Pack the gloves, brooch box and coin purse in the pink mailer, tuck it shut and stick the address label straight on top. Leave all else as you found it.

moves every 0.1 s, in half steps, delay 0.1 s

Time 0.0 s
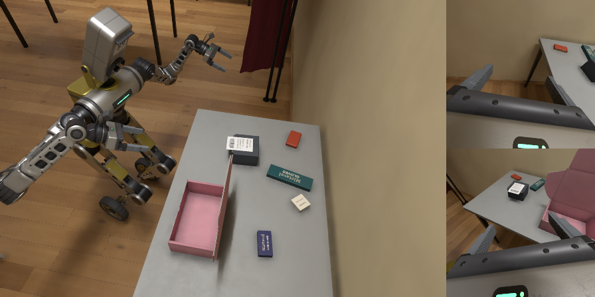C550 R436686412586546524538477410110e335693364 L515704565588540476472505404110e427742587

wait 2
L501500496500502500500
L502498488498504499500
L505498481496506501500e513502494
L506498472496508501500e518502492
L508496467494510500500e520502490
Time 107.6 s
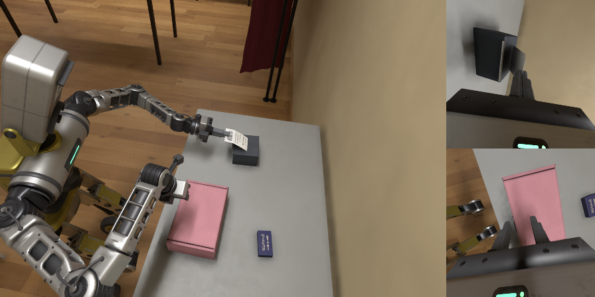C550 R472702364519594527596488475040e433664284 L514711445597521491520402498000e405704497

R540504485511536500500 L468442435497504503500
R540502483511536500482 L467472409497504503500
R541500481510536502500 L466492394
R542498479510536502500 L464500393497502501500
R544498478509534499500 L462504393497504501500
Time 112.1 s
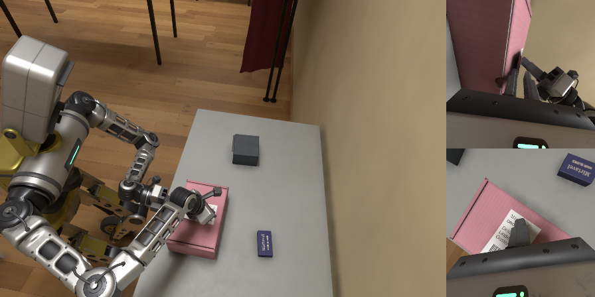C550 R498723360538589526558500418000e435676287 L476719363596520482520402496014e426725443

L462498516
L466498528
R498506499 L473498539
R486490503 L481500540
R470474506 L486498533
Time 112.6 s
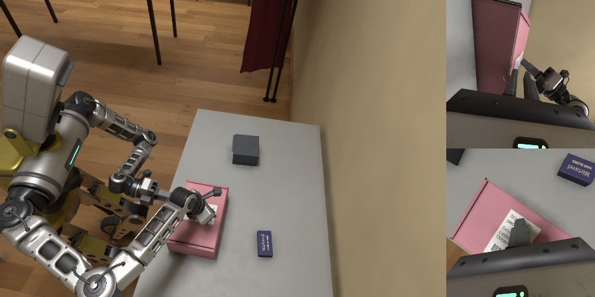C550 R498723360538589526558500418000e435676287 L467718371596521482520402496014e422728448

R461480507 L491498520
R459504507
R473522505
R487526502
R496518501
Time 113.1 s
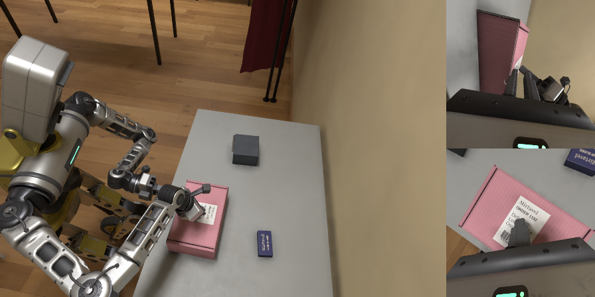C550 R489722362537589526558500418000e434675285 L465718374596520482520402496014e421728453

hold
hold
R496504501
R484488503
R470474506
R461480507
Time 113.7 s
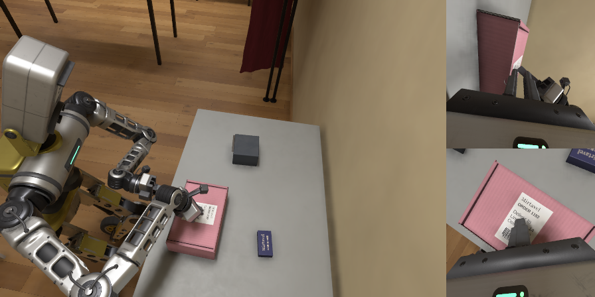C550 R487722362537589526558500418000e433676284 L465718374596520482520402496014e421728453

R459502507
R473522505
R488528504
R495518502
hold
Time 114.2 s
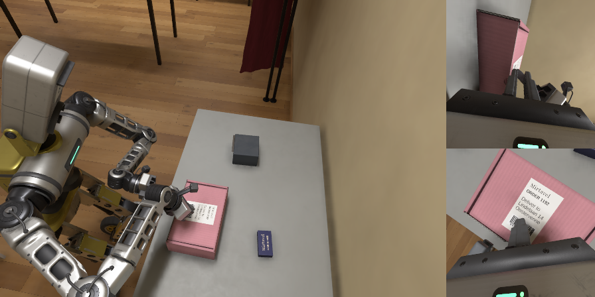C550 R480724364538589526558500418000e432676283 L465718374596520482520402496014e421728453

hold
R500484500 L502488511500500500511e507488511
R500462500499500502520 L506472525500500500531
R502432501 L508456537
R500418500500500500538 L508448543500500500517
